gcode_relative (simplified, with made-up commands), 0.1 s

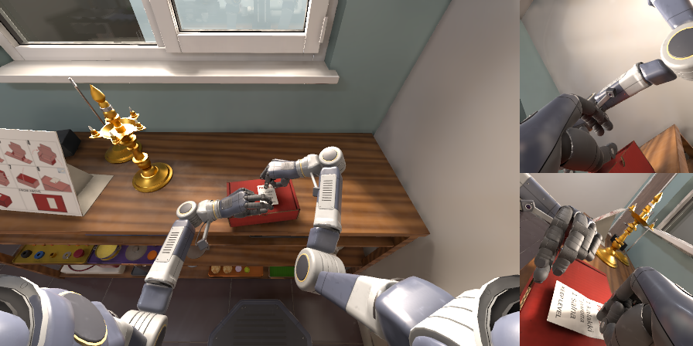R 509 -24 80, 6 41 -91, 12 90 42, 0, tips 21 44 81, 17 48 125, 6 43 74, -10 40 66, -22 39 60. L 409 -16 93, 13 -89 -43, -1 44 -90, 18, tips 15 -40 124, 22 -73 126, 4 -74 125, -10 -43 56, -21 -42 51. Base. Head 0 50. Camera 108 0 632, 64 0 -77, 0 -100 0

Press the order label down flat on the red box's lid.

T2 G91 G1 X0.0 Y0.0 Z0.0 A0.0 B0.0 C0.0 S18.1
